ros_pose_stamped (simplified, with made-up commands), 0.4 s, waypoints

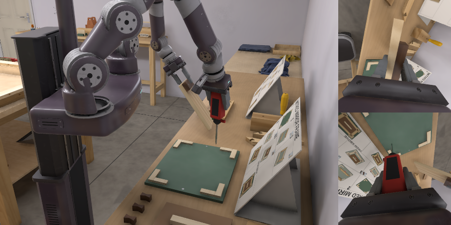R 430 78 268, 21 35 -91, -86 51 0, 46. L 295 424 228, 58 -15 -80, 81 1 59, 38. Base. Camera 361 -927 659, -10 91 -39, 99 11 0
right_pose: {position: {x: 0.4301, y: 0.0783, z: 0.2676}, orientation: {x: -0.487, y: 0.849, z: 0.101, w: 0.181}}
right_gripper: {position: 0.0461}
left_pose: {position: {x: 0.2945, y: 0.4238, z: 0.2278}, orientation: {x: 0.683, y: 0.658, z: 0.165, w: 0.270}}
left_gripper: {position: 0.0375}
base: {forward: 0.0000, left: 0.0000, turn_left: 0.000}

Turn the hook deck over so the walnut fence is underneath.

right_pose: {position: {x: 0.4297, y: 0.0781, z: 0.2686}, orientation: {x: -0.487, y: 0.848, z: 0.101, w: 0.181}}
right_gripper: {position: 0.0360}
left_pose: {position: {x: 0.3013, y: 0.4222, z: 0.2658}, orientation: {x: 0.543, y: 0.802, z: 0.084, w: 0.233}}
left_gripper: {position: 0.0002}
base: {forward: 0.0000, left: 0.0001, turn_left: 0.000}
